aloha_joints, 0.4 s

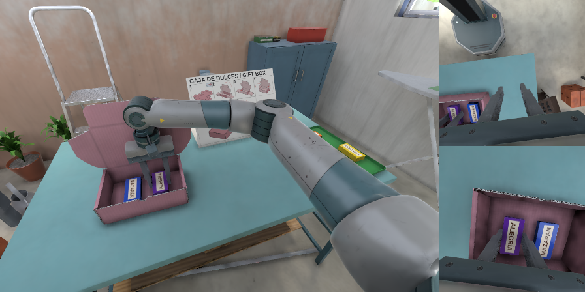R joints 86 14 -84 89 -94 95 -102, 612 6 830, 0 0 -100, 5 100 0, 48. L joints 114 59 -95 123 109 -97 65, 469 303 977, 0 0 -100, 0 100 0, 44. Torso joints 573. Base. Head -21 37. Camera 134 -30 1313, 74 -28 -61, -35 -94 0
[1.989, 1.031, -1.652, 2.151, 1.905, -1.687, 1.129, 0.34, 1.505, 0.243, -1.473, 1.560, -1.632, 1.650, -1.779, 0.38, 0.573, 0.000, 0.000, 0.000, -0.360, 0.650]

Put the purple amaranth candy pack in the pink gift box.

[1.989, 1.031, -1.652, 2.151, 1.905, -1.687, 1.128, 0.34, 1.490, 0.242, -1.486, 1.563, -1.654, 1.635, -1.775, 0.49, 0.573, 0.000, 0.000, 0.000, -0.360, 0.650]
